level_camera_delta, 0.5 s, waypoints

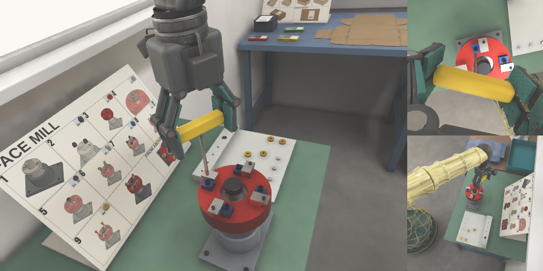R -39 239 321, -1 100 0, 84 0 55, 82. Base. Camera 522, -8 61 79, 99 14 0

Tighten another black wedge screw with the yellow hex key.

R509500485501375500490 B500500500
